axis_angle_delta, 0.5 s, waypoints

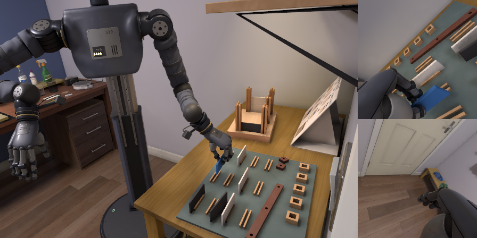R 484 -208 252, 0 0 -100, 100 0 0, 96, tips 15 -12 123, 21 106 124, 4 106 125, -13 107 122, -28 104 102. L 377 394 95, -12 8 -99, -57 -82 0, 2, tips 15 -38 124, 24 -55 126, 6 -55 126, -9 -40 62, -21 -39 56. Base. Camera 1176 178 664, -90 7 -42, 12 99 -9

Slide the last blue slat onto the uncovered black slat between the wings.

right position: 0.0 0.0 0.0
left position: -8.0 7.4 6.2; rotation: -0.58 0.37 0.73 0.7; gripper: 0.0; thumb: 0.1 -0.8 -0.2; index: -0.1 0.4 -0.1; middle: 0.0 0.4 -0.2; ring: -0.1 -0.1 -0.2; little: 0.0 -0.1 -0.2
